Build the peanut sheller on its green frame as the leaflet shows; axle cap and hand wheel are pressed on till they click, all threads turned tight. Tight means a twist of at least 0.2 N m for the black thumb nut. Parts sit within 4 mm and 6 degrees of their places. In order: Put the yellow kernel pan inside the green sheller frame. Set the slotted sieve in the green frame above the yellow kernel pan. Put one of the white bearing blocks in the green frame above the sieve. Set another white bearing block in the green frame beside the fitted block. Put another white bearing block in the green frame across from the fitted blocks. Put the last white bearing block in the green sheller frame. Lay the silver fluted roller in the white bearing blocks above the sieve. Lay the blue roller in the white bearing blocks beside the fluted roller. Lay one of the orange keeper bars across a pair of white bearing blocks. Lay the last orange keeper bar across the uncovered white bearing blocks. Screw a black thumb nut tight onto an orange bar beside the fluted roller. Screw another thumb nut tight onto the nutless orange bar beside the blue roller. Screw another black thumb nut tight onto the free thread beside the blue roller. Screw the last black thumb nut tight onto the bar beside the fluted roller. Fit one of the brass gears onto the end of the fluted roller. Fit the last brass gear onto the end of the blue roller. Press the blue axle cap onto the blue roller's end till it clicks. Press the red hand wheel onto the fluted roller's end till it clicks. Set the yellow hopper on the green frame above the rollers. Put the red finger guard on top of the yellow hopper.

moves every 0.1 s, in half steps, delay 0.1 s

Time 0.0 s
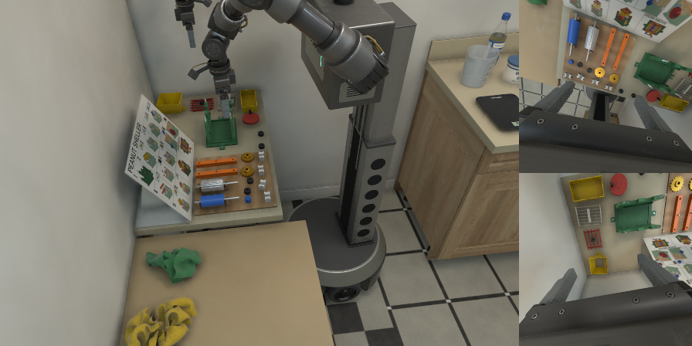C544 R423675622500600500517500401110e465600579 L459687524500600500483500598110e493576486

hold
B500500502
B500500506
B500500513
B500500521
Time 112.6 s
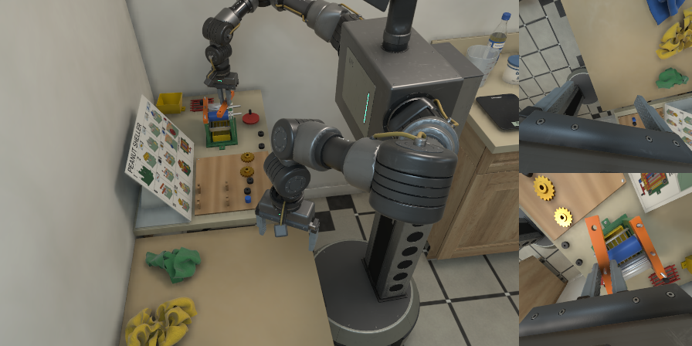C544 R454720576500600500404500528017e495625613 L503687388500600500409500541110e543597346

R509510546500454500500e525514527
R506518529503472501500e512524516
R504516514503486501500
hold
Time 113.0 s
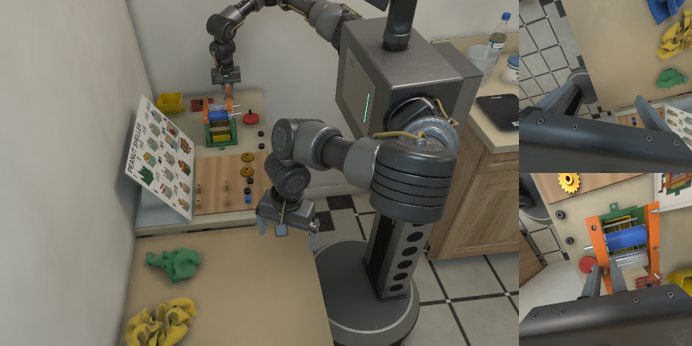C544 R456722588500600500400500492017e501628620 L503687388500600500409500541110e543597346

R500500500
hold
hold
R500508500499500498500
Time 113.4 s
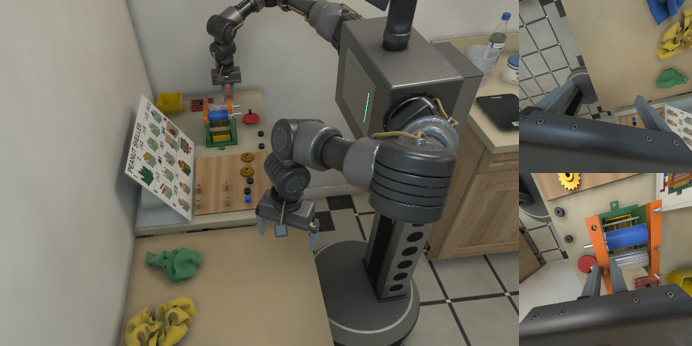C544 R456723588500600500400500491017e501629620 L503687388500600500409500541110e543597346

R500518500
R500524500
R499524498
R502524499
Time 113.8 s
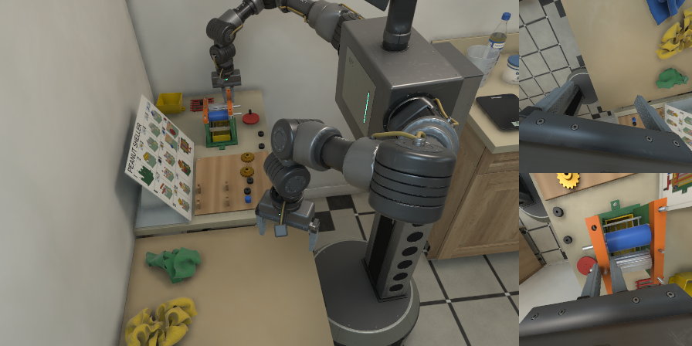C544 R456726588501600500400501491017e500630619 L503687388500600500409500541110e543597346

R502524499
R500524500
R500522500
R500514500
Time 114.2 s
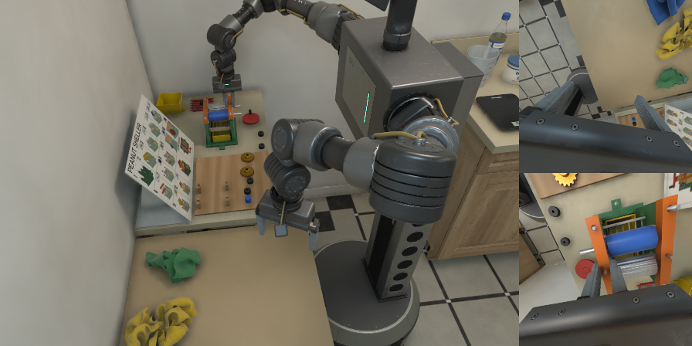C544 R456732588501600500400501491017e499633619 L503687388500600500409500541110e543597346

hold
hold
R500500500500500500510
hold
hold
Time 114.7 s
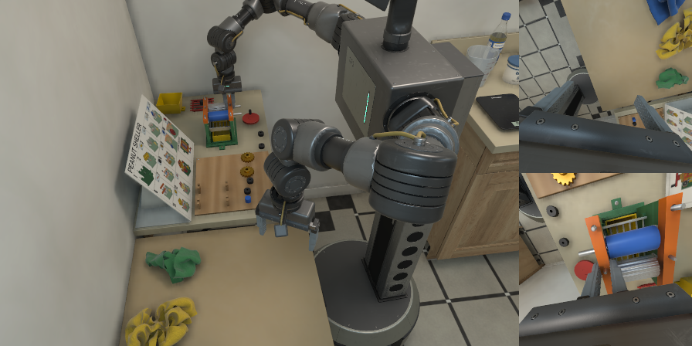C544 R456733588501600500400501491017e499634619 L503687388500600500409500541110e543597346

hold
hold
hold
R502474496500500500510
R503450489500502500500
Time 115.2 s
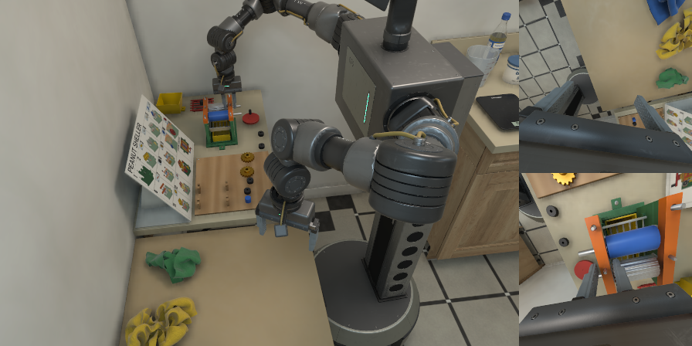C544 R456733588501600500400501491034e499634619 L503687388500600500409500541110e543597346

R510436459500506500500
R519442426500510500500
R526458394500512500500
R529478380502514499500
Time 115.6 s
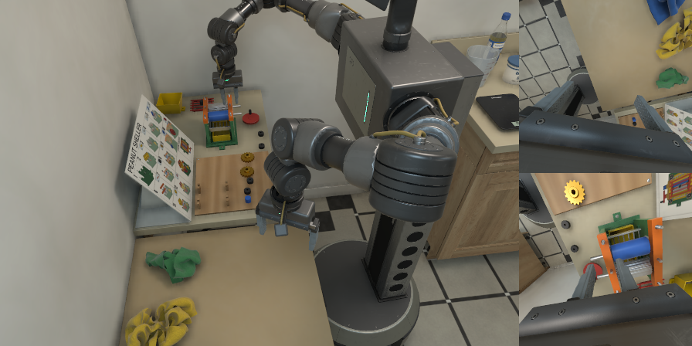C544 R458721578500600500400500496037e499629618 L503687388500600500409500541110e543597346

R531492372502512499500
R529498373500510500500
R529498373497508499500e441490416
R533500371497510499500e441490405
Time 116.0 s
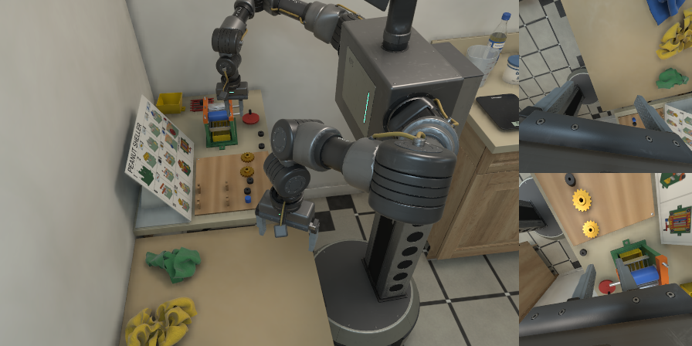C544 R464719552500600501400500504037e488627605 L503687388500600500409500541110e543597346

R534506373500512500500
R530516375500512500500
R527536381498512501500
R526562394497510499500
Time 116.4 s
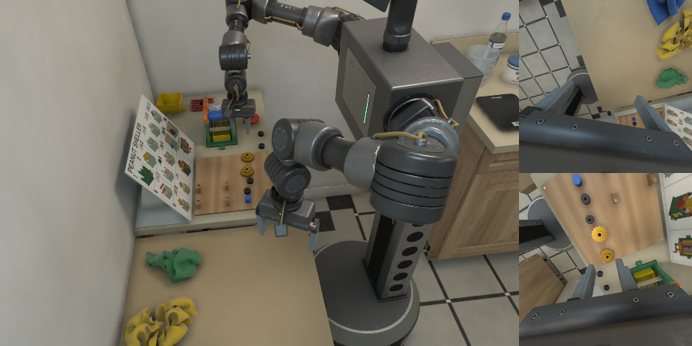C544 R470720530500600501401500511037e476626584 L503687388500600500409500541110e543597346

R520588421497508499500
R514602445500504500500e478578432
R508598467e488572449 Le501502497
R506584478498502501500e495562461
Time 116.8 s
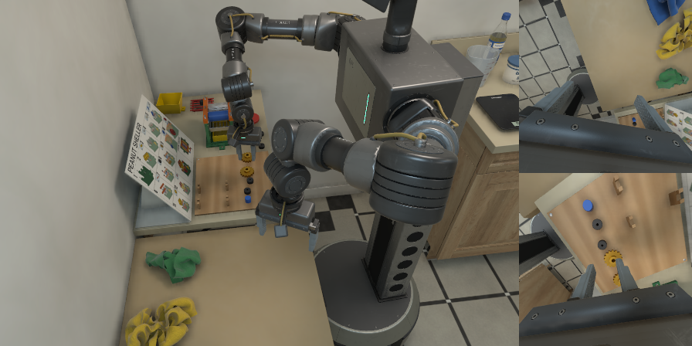C544 R474739512501600501401500516037e469639566 L503687388500600500409500541110e543597346

R503564486e499548479
R504548491498502501500e501540490
R501526497
hold
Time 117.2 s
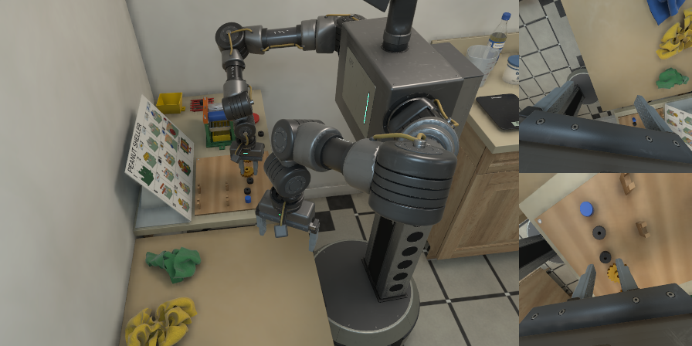C544 R475751509500600500402500517037e468649561 L503687388500600500409500541110e543597346

hold
R500500500
hold
R500508500
R500520500
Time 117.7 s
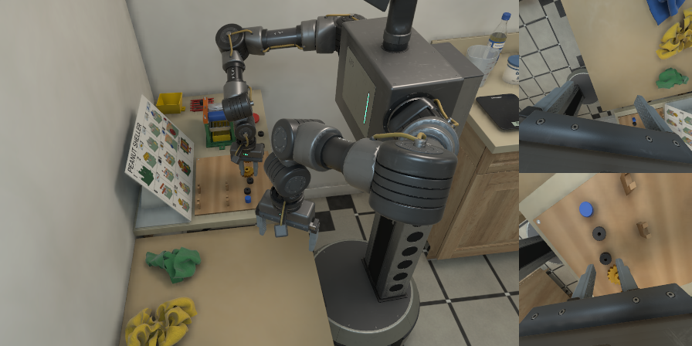C544 R475752509500600500402500517037e468651561 L503687388500600500409500541110e543597346

R501532502
R501538502
R500536500
R500530500
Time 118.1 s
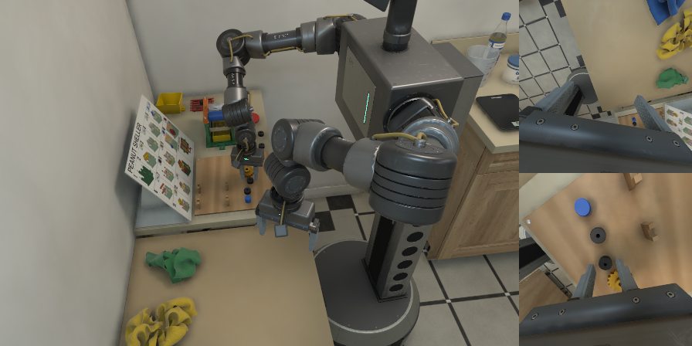C544 R475758509500600500402500518037e469655560 L503687388500600500409500541110e543597346

R500520500
hold
hold
hold
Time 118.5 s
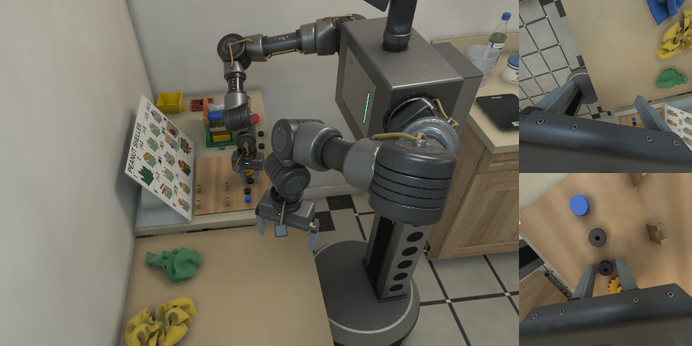C544 R475762509500600500402500517037e469658559 L503687388500600500409500541110e543597346

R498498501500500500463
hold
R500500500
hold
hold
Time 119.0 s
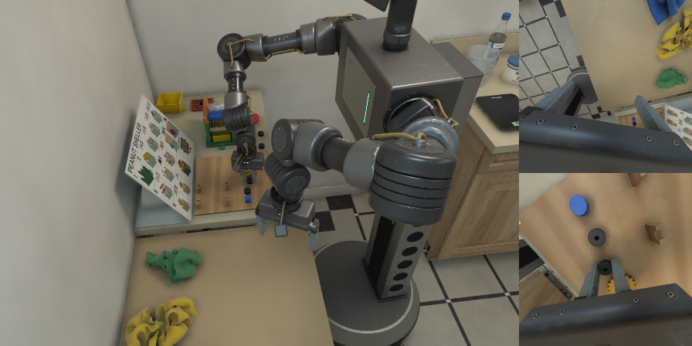C544 R475762509500600500402500517023e469658560 L503687388500600500409500541110e543597346

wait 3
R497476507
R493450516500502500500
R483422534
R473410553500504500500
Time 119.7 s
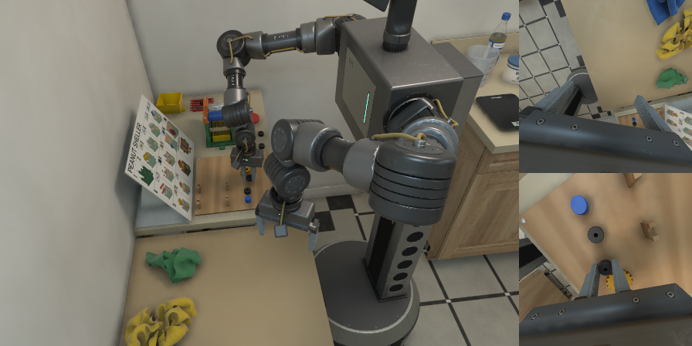C544 R474757510500600500402500518023e469655562 L503687388500600500409500541110e543597346

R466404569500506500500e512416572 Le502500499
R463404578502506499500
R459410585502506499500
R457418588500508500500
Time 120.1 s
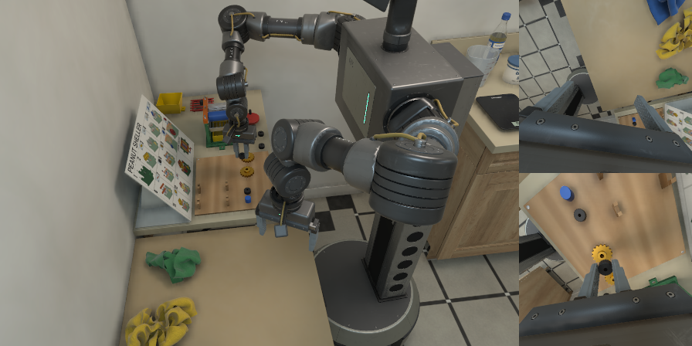C544 R468738523500600500402500521023e471639576 L503687388500600500409500541110e543597346

R453432598500508500500
R447446603500508500500
R445466612502510499500
R443480615502510499500
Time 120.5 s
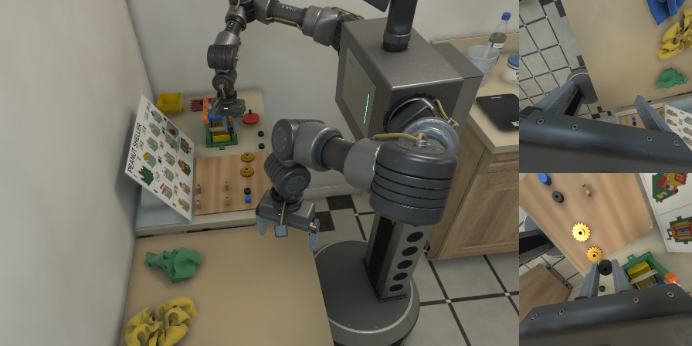C544 R460725539500600499403500526023e480629593 L503687388500600500409500541110e543597346

R443492615502510499500e534492550
R440496615501508502500
R441500616501508502500
R442500618501510502500
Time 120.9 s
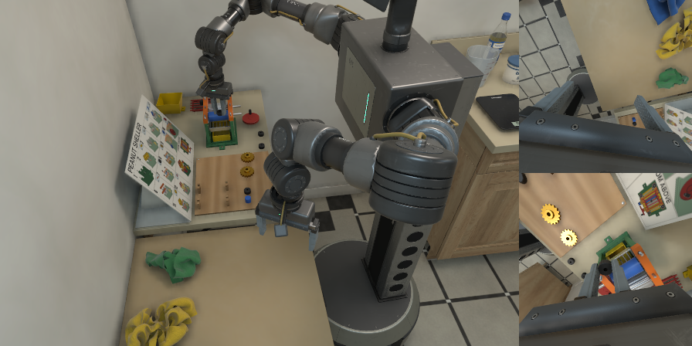C544 R447721565500600500405501533023e487628604 L503687388500600500409500541110e543597346

R444500617500510500500
R446502609501508502500
R452504596501508502500
R461506579503506501500
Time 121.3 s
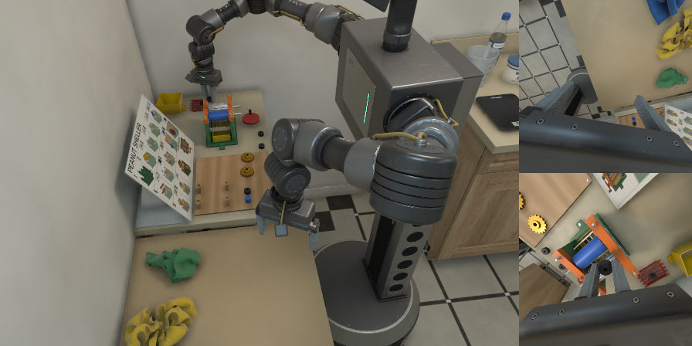C544 R437721586501600499407501538023e489630608 L503687388500600500409500541110e543597346

R471512557503504501500
R479518536503504501500
R490514518
hold
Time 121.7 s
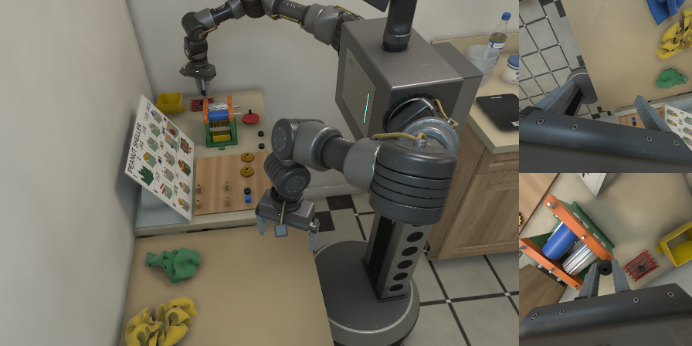C544 R430724601500600500409500542023e487632606 L503687388500600500409500541110e543597346

hold
hold
hold
R500508500
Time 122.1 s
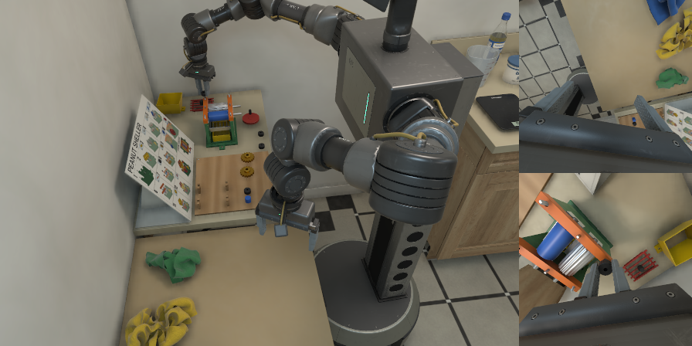C544 R429724602500600500409500542023e487633605 L503687388500600500409500541110e543597346

R500516500
R500522500
R499520498
R500514500
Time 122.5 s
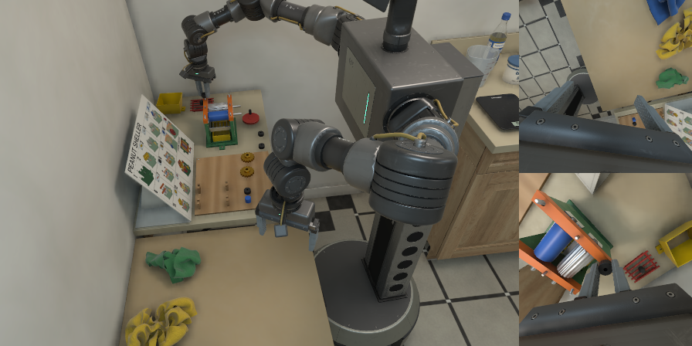C544 R429727602500600500409500542023e486634605 L503687388500600500409500541110e543597346

hold
hold
R499500498498548501500
R499500498498596501500
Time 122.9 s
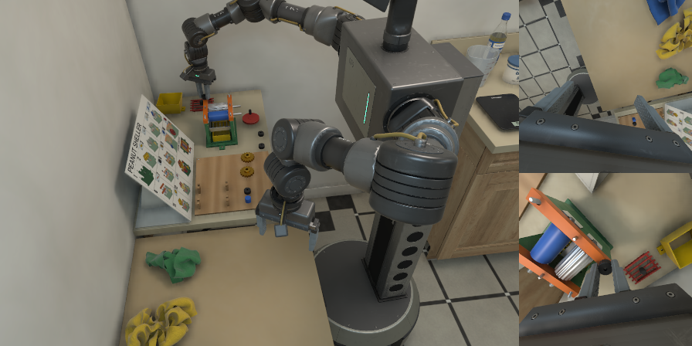C544 R429729602500600501409500542022e486635605 L503687388500600500409500541110e543597346

R499500498498622501500
R500500500498624501500
R500500500498624501500
R500500500500626500500e499512503
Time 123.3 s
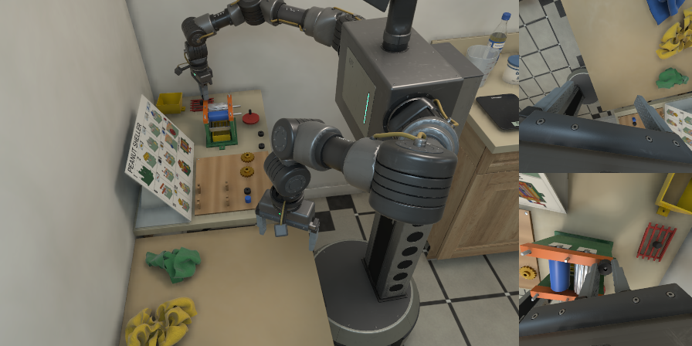C544 R429729602500600500451500587022e487639606 L503687388500600500409500541110e543597346

R500500500500624500500e499502498
R500500500498624501500
R500500500500624500500e500502500
R500500500500624500500e500500500
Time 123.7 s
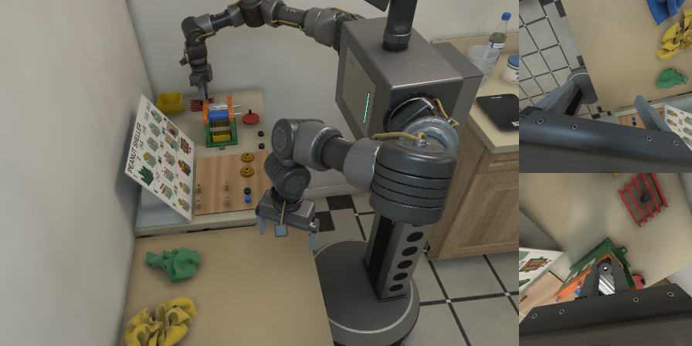C544 R429729602500600500545500589022e487641606 L503687388500600500409500541110e543597346

R500500500500624500500e498494501
R500500500500624500500
R500500500500626500500e499502503
R500500500500626500500e500498500
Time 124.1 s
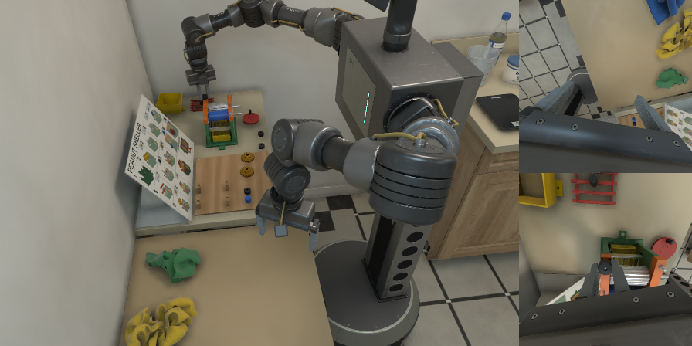C544 R429729602500600500597500525022e487641606 L503687388500600500409500541110e543597346

R500500500500622500500
R500500500500624500500e500496500
R501500502500624500500
R501500502500624500500e501494502
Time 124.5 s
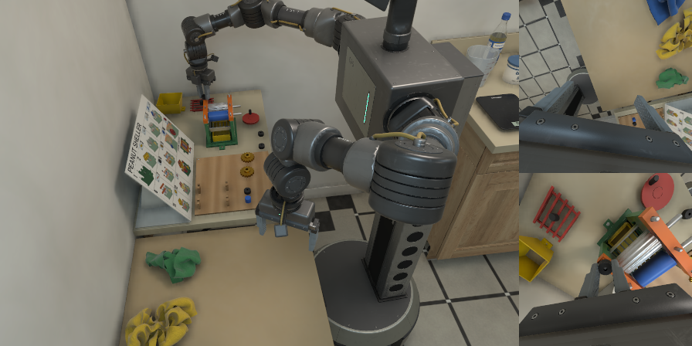C544 R429729602500600500582500442022e487641606 L503687388500600500409500541110e543597346

R501500502500624500500
R500500500500622500500e500498500
R502500499500626500500e502498499
R502500499500624500500
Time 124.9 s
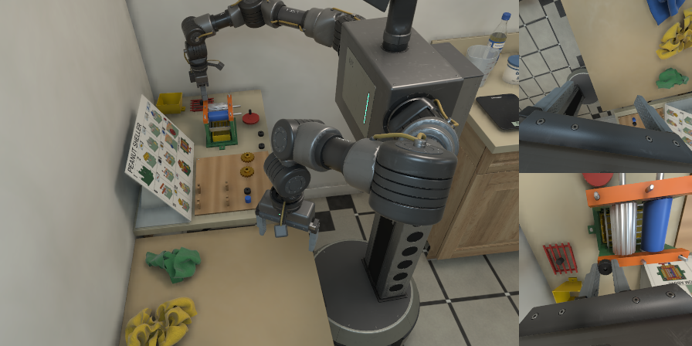C544 R429729602500600500521500402022e487641606 L503687388500600500409500541110e543597346

R502500499500622500500e501506502
R502500499500616500500
R502500499500578500500
R502500499500532500500
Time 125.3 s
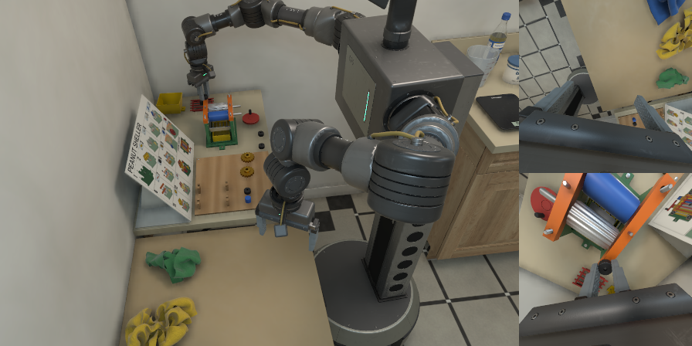C544 R429729602500600500432500427022e487642606 L503687388500600500409500541110e543596345

hold
hold
R502500499500496500510
R502500499500486500509
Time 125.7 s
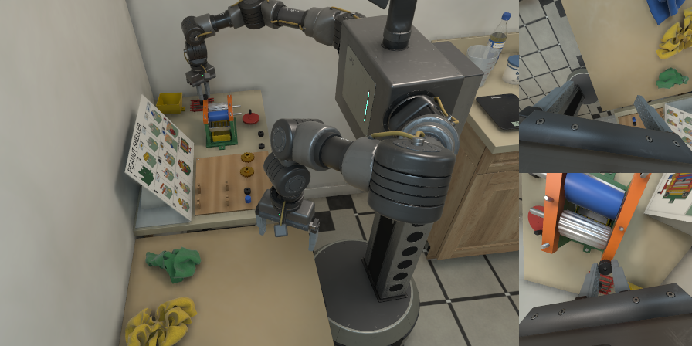C544 R429729602500600500422500437022e487642606 L503687388500600500409500541110e543596345

R502500499500446500500e497486499
R500500500500404500500 Le498500501
R497498499500380500500e495472496
R500500500500374500500
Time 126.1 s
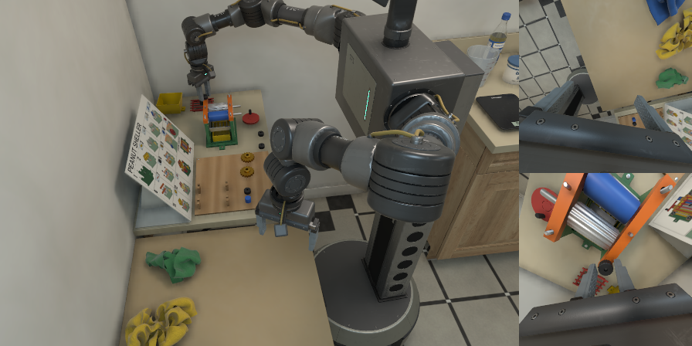C544 R429729602500600500448500415031e487640606 L503687388499600500409499541110e542596345

R499496498500376500500
R501500502500374500500
R500500500500376500500
R501500502500376500500e499492498
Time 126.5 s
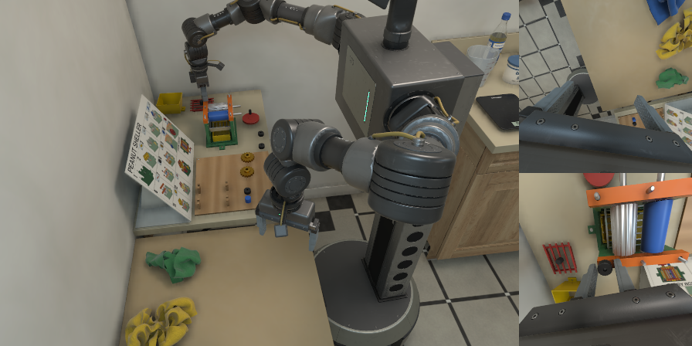C544 R429729602500600500532500405031e486636605 L503687388500600500409500541110e543596345

R500500500500374500500
R500500500500372500500e500504500
R500500500500374500500
R500498500500374500500e500502500
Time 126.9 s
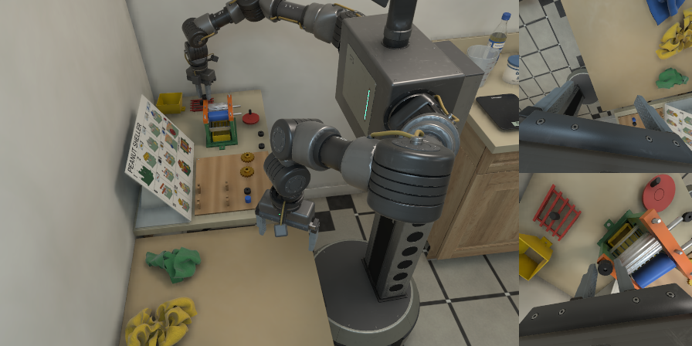C544 R429729602500600500593500464031e486635605 L503687388500600500409500541110e542596345

R500496500500374500500e499498498
R500500500500374500500e500504504
R500500500501376502500
R500500500501376502500e502500503
